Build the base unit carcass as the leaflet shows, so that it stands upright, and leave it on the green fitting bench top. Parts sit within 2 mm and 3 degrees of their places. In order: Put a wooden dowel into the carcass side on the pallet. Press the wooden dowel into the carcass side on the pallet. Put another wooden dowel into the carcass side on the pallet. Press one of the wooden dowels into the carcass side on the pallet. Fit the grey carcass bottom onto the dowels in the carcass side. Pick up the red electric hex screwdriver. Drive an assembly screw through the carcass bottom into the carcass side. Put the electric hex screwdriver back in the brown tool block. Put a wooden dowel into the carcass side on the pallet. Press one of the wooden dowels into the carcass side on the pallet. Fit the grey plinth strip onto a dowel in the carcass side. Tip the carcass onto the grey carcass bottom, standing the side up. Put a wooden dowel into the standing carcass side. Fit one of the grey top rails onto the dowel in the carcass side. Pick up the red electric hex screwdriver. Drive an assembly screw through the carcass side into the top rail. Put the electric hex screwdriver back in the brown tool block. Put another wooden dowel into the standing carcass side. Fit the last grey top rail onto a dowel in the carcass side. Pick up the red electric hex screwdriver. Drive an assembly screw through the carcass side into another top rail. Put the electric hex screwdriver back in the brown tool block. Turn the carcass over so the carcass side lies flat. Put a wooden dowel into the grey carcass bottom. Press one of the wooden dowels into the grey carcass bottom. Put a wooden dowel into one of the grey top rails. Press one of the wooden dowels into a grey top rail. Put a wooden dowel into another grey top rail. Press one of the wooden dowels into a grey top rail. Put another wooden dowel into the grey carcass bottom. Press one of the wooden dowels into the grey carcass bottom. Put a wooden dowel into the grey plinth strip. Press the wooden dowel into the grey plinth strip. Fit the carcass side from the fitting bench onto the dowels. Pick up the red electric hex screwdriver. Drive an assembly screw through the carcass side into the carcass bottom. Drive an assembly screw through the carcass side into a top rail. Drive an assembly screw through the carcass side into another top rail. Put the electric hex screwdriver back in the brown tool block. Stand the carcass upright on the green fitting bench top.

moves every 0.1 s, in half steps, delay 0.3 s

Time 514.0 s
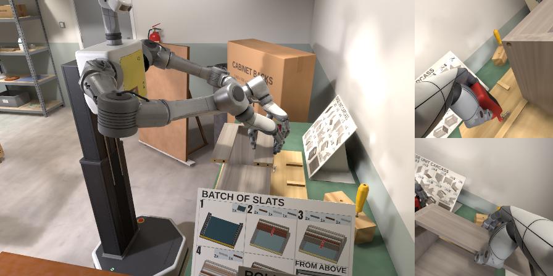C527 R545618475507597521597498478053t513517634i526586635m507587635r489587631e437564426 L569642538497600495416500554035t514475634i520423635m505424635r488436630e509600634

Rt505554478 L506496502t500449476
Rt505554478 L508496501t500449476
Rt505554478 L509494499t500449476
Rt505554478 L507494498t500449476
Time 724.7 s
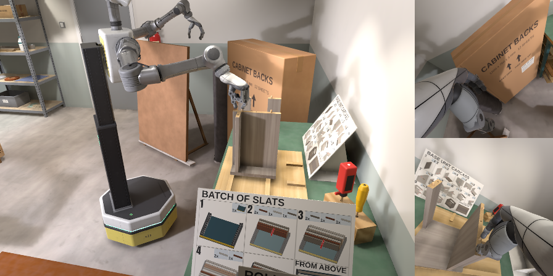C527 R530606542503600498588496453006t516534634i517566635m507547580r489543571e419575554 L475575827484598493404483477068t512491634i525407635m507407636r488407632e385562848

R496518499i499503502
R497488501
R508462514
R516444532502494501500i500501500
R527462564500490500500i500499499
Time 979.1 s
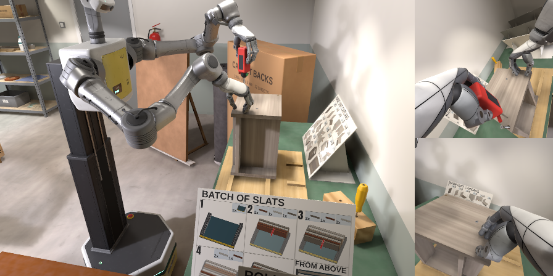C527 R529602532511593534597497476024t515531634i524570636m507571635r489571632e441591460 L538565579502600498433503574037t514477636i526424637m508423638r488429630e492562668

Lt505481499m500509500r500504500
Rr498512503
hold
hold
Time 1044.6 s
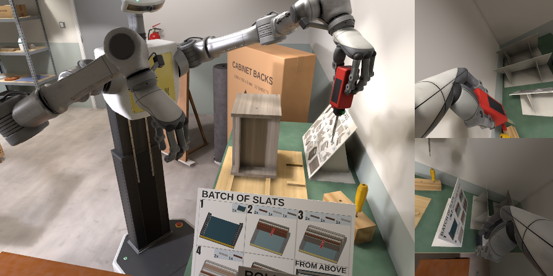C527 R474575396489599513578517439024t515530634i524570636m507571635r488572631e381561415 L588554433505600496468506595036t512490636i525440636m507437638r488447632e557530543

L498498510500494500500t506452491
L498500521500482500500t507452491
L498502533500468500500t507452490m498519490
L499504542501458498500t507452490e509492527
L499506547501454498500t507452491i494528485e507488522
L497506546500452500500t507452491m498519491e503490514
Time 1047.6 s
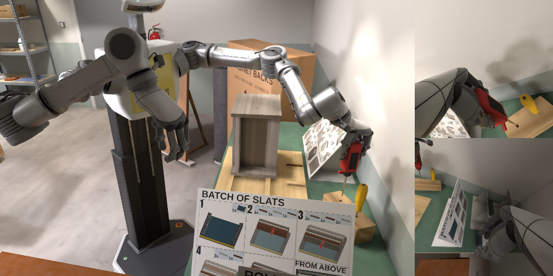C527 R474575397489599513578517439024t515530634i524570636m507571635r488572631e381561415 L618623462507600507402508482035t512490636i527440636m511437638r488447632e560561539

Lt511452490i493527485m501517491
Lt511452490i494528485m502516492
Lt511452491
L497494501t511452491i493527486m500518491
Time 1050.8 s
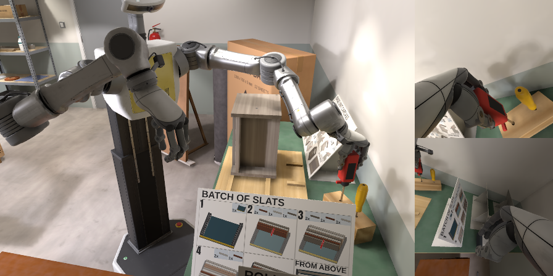C527 R474575397489599513578517439024t515530634i524570636m507571635r488572631e381561415 L618634462507600507402508482035t512490636i527440636m509437638r488446632e560568538

L498516506t514452490m498521489
L498506506t514452490m494523487
Lt514452490i493527485m498521489
Lt514451490m502516492
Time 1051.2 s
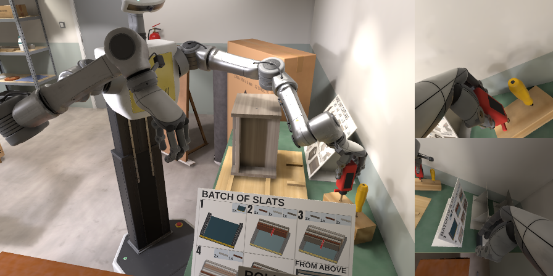C527 R474575396489599513578517439024t515530634i524570636m507571635r488572631e380561415 L618642462507600507402508482035t512490636i526440636m510437638r488446632e558571537

L499496504t514452490m498520489
L499498504t511463495i495521490m496518491
Lt504487500i498508497m500506497
Lt500501500i501500500m501500500
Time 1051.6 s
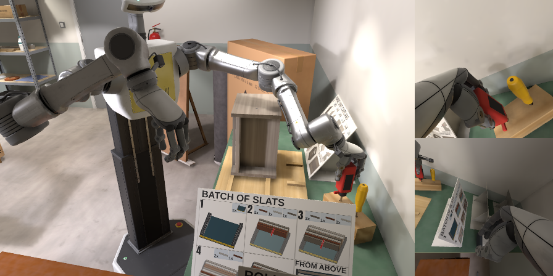C527 R474575397489599513578517439024t515530634i524570636m507571635r488572631e380561415 L618643462507600507402508482035t512490636i526440636m508437638r488446632e558572537

Li504500500m502499500r500499500
Li501500500m501499500r500498500
Lt500500499i500499500r500498500
Lt500502499i500498499m501497499r500496500
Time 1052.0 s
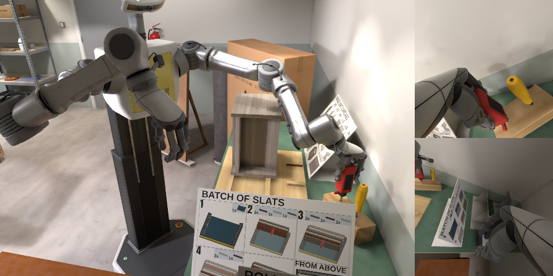C527 R474575397489599513578517439024t515530634i524570636m507571635r488572631e381561415 L618643462507600507402508482039t511492636i526438636m509436638r488446632e558572537

Lt500498499i500492499m500493498r500492500
Lt501492499i499488499m499489498r500490499
Li499487500m498488498r500487499
Li499488500m498489499r500484500
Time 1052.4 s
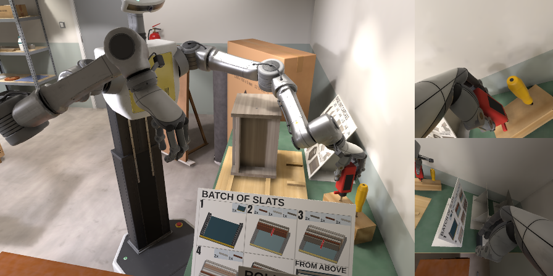C527 R474575397489599513578517439024t515530634i524570636m507571635r488572631e381561415 L618643462507600507402508482043t511494635i526435635m510433637r488442631e558572537

Lt500499499i499489500m498490499r500481501
Lt500503499i499489500m499490500r500482501
Lt499507499i500489500m499490500r500485500
Lt498510499i500490500m500490500r500488500
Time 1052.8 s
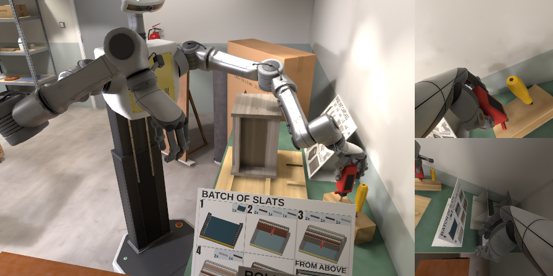C527 R474575397489599513578517439024t515530634i524570636m507571635r488572631e381561415 L618643462507600507402508482054t512489634i525419635m507419635r488423631e558572537

Lt499507500i500493500
Lt500502500m500496500
Lt500498500
Lt500497500
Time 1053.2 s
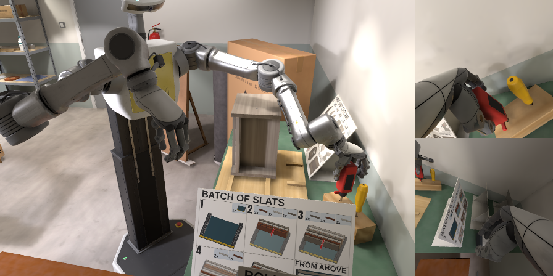C527 R474575397489599513578517439024t515530634i524570636m507571635r488572631e381561415 L618643462507600507402508482075t511498633i525407635m507407635r488406632e558572537

Lt500497500
Lt500497500
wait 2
L487494499
L479490498
L483474500
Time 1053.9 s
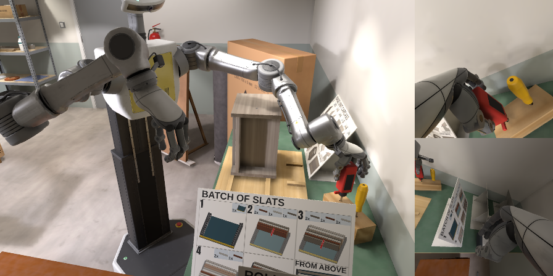C527 R474575397489599513578517439024t515530634i524570636m507571635r488572631e381561415 L618643462507600507402508482072t511493633i525405635m507405635r488405632e558572537

L491458501
L497444503
L499436504
L499434504e499466497
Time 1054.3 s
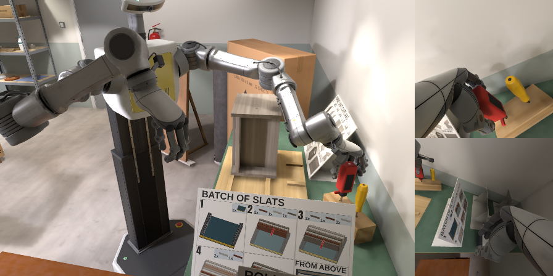C527 R474575397489599513578517439024t515530634i524570636m507571635r488572631e381561415 L615638461508600506402509482072t511493633i525405635m507405635r488405632e559569538

L499438504e498468493
L499448504e498476493
L500462504e495486492
L499480504e495496492
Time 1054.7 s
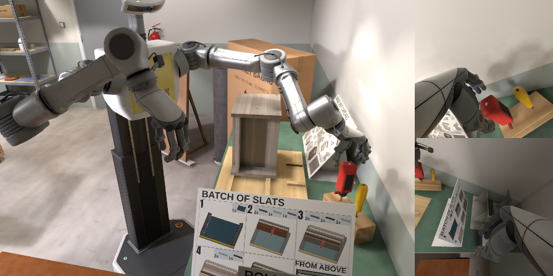C527 R474575397488599513578517439024t515530634i524570636m507571635r488572631e381561415 L615625461508600506402509482072t511493633i525405635m507405635r488405632e561561540

hold
hold
hold
hold
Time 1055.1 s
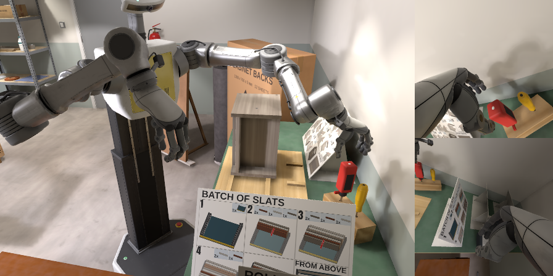C527 R474575397489599513578517439024t515530634i524570636m507571635r488572631e381561415 L615620461507600506402508482072t511493633i525405635m507405635r488405632e561558540

hold
L498472506t501495500i500504500m500504500r501503500
L497446507500502500500t501491501i500507500m500507500r501507500
L491424512500510500500t502489501i500510500m500510500r500510500
L486414520500520500500t502489500i500511500m500511500r500511500e515448534
L478418530500530500500t500501500i500501500m499500500r500506500
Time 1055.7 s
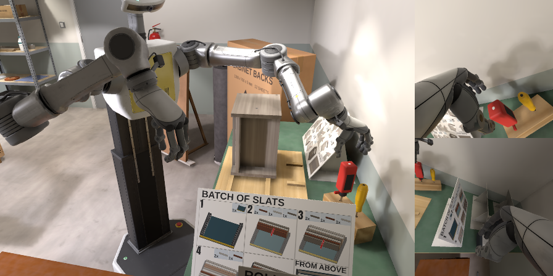C527 R474575396489599513578517439024t515530634i524570636m507571635r488572631e381561415 L615616461507600506402508482068t512491633i525407635m507407635r489406632e561555541

L470430540499538502500t501487498i500508499m500503499r500506500
L469438542499542502500t500501500i500501500m500501500r500502500
L469444542501544503500t500497500i500504500m500505500r500503500
L468446539501544503500t500501501i500501501m500504501
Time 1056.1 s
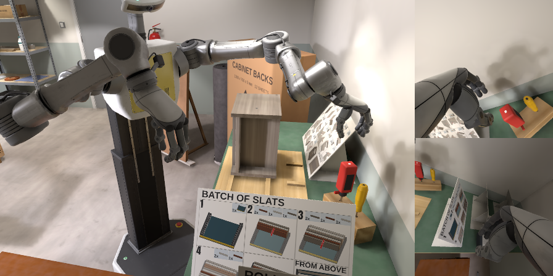C527 R474575396489599513578517439024t515530634i524570636m507571635r488572631e380561415 L611599465509599505400509500050t513482634i525416635m506415635r489417632e567543556

L468448539499544502500t501487498i499507499m500502499e508468574
L470450538499542502500t503468491i499517496m500507498
L474454535501536503500t500499500i500501500m500501500
L479466526501526503500t498512502i501494501
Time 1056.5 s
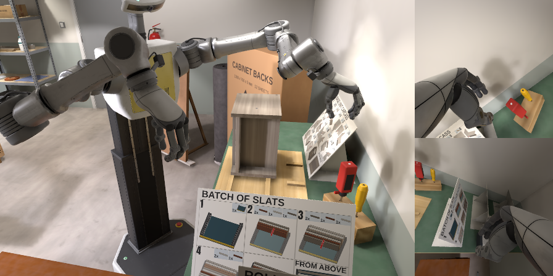C527 R474575397489599513578517439024t515530634i524570636m507571635r488572631e381561415 L604586473510599502406509533041t514478634i525421636m506420635r489421632e570536574

L485478518499518502500
L493488508499510502500
L499496504
hold
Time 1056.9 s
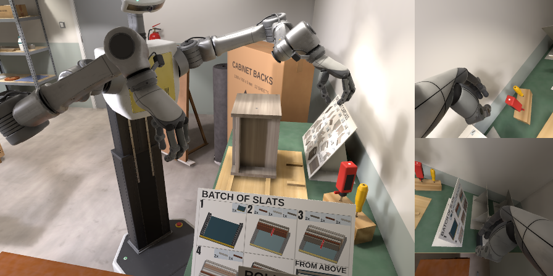C527 R474575397489599513578517439024t515530634i524570636m507571635r488572631e381561415 L599578480510599500416509554034t515472633i525424635m506422635r489421632e570532585

hold
hold
B494504500
B484510500
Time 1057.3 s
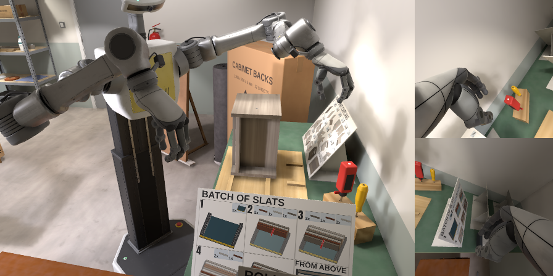C527 R474575397489599513578517439024t515530634i524570636m507571635r488572631e381561415 L599577480509600499418508556040t514477634i525422635m506422635r489421632e570532586

B473516499
B463522499
B455527499
B451530499
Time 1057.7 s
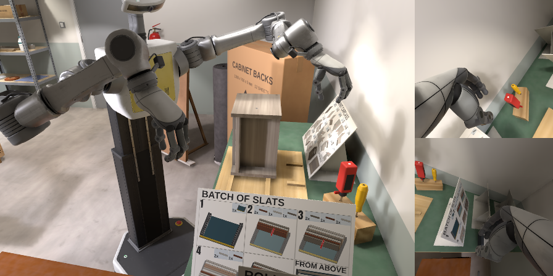C527 R473576402488598513578517439024t515530634i524570636m507571635r488572631e379561423 L597578486509600500418508556040t514477634i525422635m506422635r489421632e569532594

B448532499
B448532499
B451530499
B457526499
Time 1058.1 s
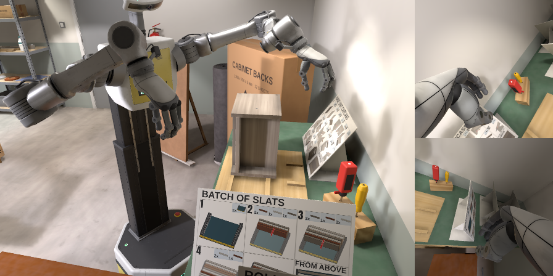C527 R467574429489599513577517439024t515530634i524570636m507571635r488572631e374561447 L592577512510600499418508557040t514477634i525422635m506422635r489421632e564532618

B464521500
B473516500
B485510500
hold
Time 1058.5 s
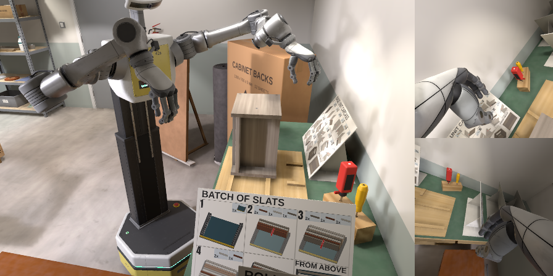C527 R463574452489599512577517439024t515530634i524570636m507571635r488572631e370561470 L588577534509600499418508557040t514477634i525422635m506422635r489421632e560532639

hold
hold
hold
hold
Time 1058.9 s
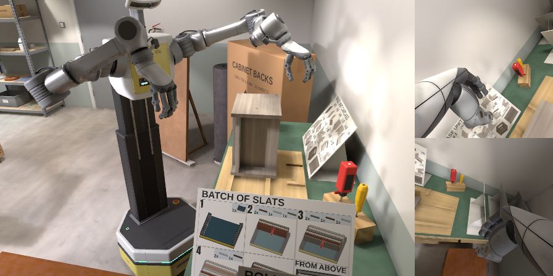C527 R463575455488599513577517439024t515530634i524570636m507571635r488572631e370561474 L588578537509600499418508557040t514477634i525422635m506422635r489421632e560533643

hold
hold
hold
hold
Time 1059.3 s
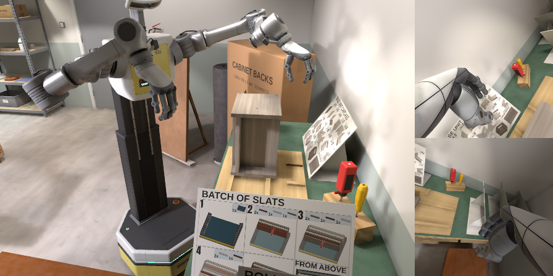C527 R462574455489599513577517439024t515530634i524570636m507571635r488572631e369561474 L587577538510600499418509557040t514477634i525422635m506422635r489421632e559532644

hold
L506502534495494492500
L514508568488486482500
L524516593483480478500
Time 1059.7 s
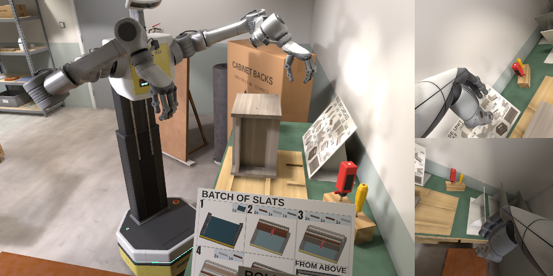C527 R463575455489598513577517439024t515530634i524570636m507571635r488572631e369561474 L588578537509600499418508557040t514477634i525422635m506422635r489421632e560532644

L526522604479478472500
L519526606476478467500
L509528600474478466500
L498530594473482464500e486528574
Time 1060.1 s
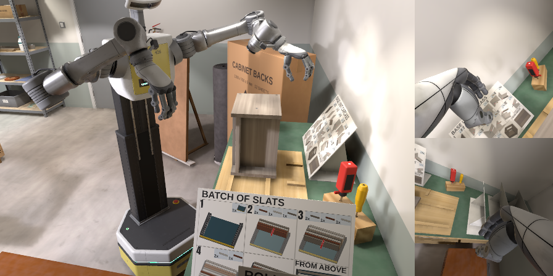C527 R462575455489599513577517439024t515530634i524570636m507571635r488572631e369561474 L593580555527596489414529543040t514477634i525422635m506421635r489421632e559537662

L489530588472486461500
L482530581472490461500
L477532577472494461500
L473534571473498459500
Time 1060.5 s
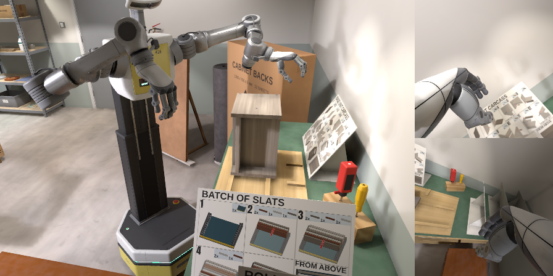C527 R463575455489599513577517439024t515530634i524570636m507571635r488572631e369561474 L594586575555580476423559522040t514477634i525421635m506421635r489421632e556543680

L468536567473504459500
L462534560475510458500
L453534555477516459500e498538510
L447534548481522460500e500534506
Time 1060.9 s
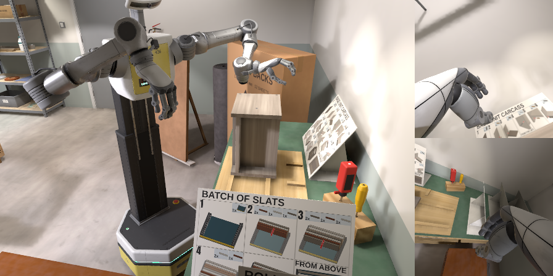C527 R463575455489599513577517439024t515530634i524570636m507571635r488572631e369561474 L589592590576554462444583506040t514478634i525421635m506421635r489421632e554551689

L443532542485528462500e498534506
L437532536488532465500e499532502
L432530527491536469500
L425530516494542472500
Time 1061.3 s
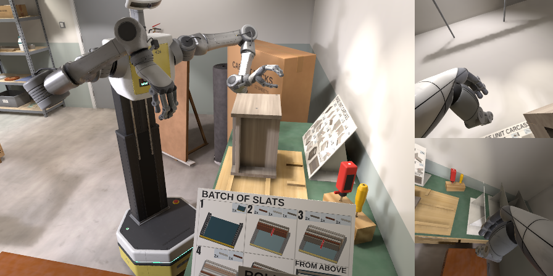C527 R463575455489599513577517439024t515530634i524570636m507571635r488572631e370561474 L578597600580523444472596499040t514478634i525421635m506421635r489421632e553558692

L424530503497542475500
L437532474499536480500
L457536449501530486500
L480530445501518492500
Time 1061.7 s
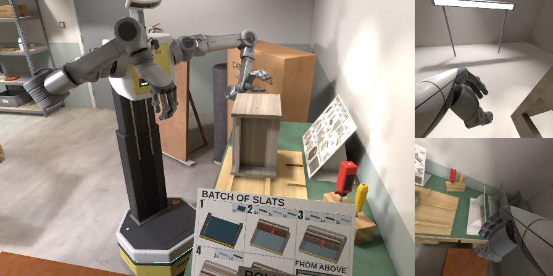C527 R463575455489599513577517439024t515530634i524570636m507571635r488572631e370561474 L561603603563504422493600499040t514478634i525421635m506421635r489421632e553564693

L498520456e515524461
L502508477
hold
hold
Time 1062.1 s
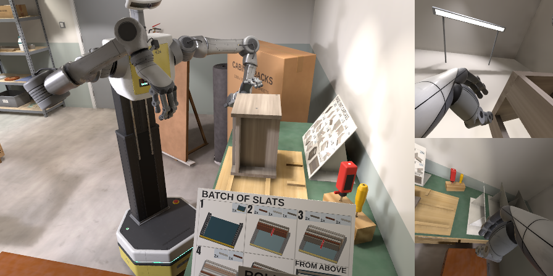C527 R463575455488599513577517439024t515530634i524570636m507571635r488572631e370561474 L556609592551499414500600499040t514478634i525421635m506421635r489421632e556571684

hold
L501500481
L503500460
L501498453
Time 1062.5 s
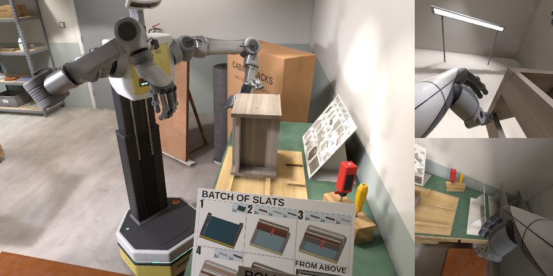C527 R463575455489599513577517439024t515530634i524570636m507571635r488572631e369561474 L556610592551500414500600500040t514478634i525421635m506421635r489421632e556571684

L502498456
L502498462
L501498470
L498498484
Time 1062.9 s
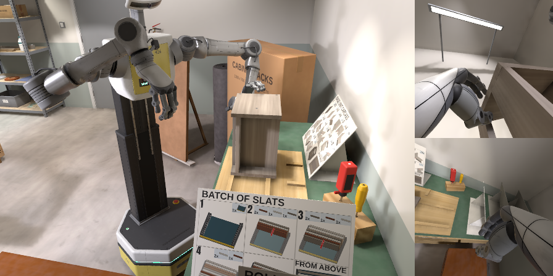C527 R463575455489599513577517439024t515530634i524570636m507571635r488572631e369561474 L558610582551500414500600500040t514478634i525421635m506421635r489421632e558575678

hold
hold
hold
Lt501496500i500502500m500503500r500504500
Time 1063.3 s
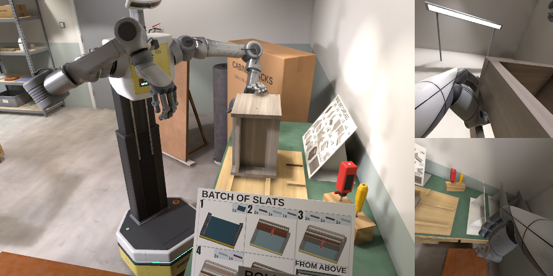C527 R463575455489599513577517439024t515530634i524570636m507571635r488572631e369561474 L558610578551500414500600500040t514478634i525421635m506421635r489421632e559576675

Lt501495500i500504500m500505500r500506500
hold
Lt501496500i500504500m500505500r500506500
Li500504500m500505500r500506500
Lt500497500i500504500m500505500r500506500
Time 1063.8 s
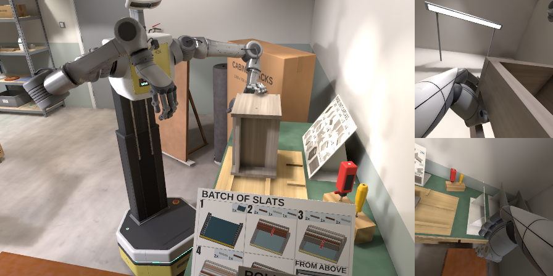C527 R463575455489599513577517439024t515530634i524570636m507571635r488572631e369561474 L558610578551500414500600500032t515473634i525425635m506426635r489426632e559576676

Lt500497500i500504500m500505500r500506500
Lt500497500i500504500m500505500r500506500
Lt501497500i500504500m500505500r500503500
Lt501497500i500504500m500501500r500501499
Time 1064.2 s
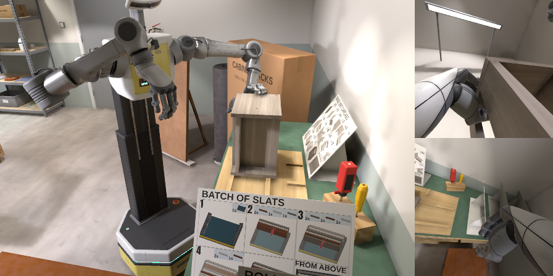C527 R463575455489599513577517439024t515530634i524570636m507571635r488572631e369561474 L558610578551500414500600500023t515470634i525429635m506432635r489433632e559576676

Lt501496500i500504500m500499499r500500499
Li500504500m500499499
Lt501497500i500499500
Lt500497501i500499500
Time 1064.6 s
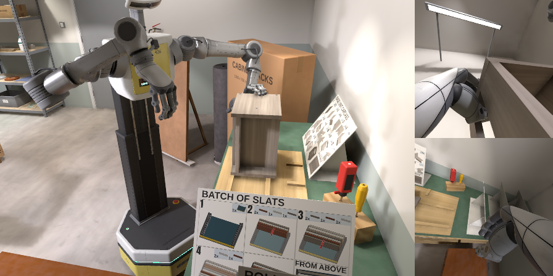C527 R463575455489599513577517439024t515530634i524570636m507571635r488572631e369561474 L558610578551500414500600500017t516466634i525434635m506433635r489434632e559576676

Lt501497501
Lt500498500
Lt502482493i498512496m500505498r500504499
Lt505463481i497523491m500511496r500507498
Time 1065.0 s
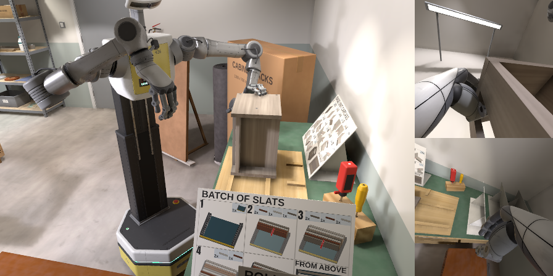C527 R463575455489599513577517439024t515530634i524570636m507571635r488572631e369561474 L558610578551500414500600500015t516463635i525433636m506433635r489433632e559576676

Lt507452469i496530485m499516493r500509497
Lt507453470r500509497
Lt507453470i495530485m499515493
Lt507453470
Lt507453470
Lt507453470r500509497
Lt507453470
L495488492504500500500t507453470
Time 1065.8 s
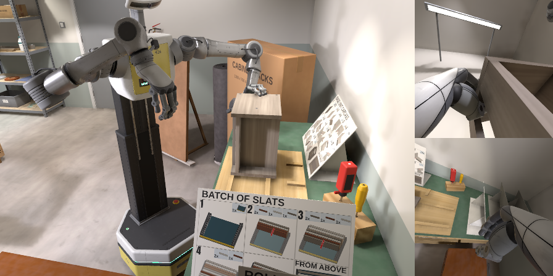C527 R463575455489599513577517439024t515530634i524570636m507571635r488572631e369561474 L558610578551500414500600500009t517460634i525435635m506434634r489434632e559576676

L490470475513500499500t506453470
L484452459520502497500t507451469i496528486e506452496
L478442451526502495500t507451469i496527487e505442498
L474438451529502492500t507450469m500511495e502444501
L472440455527502491500t507450468i496526487e501444503
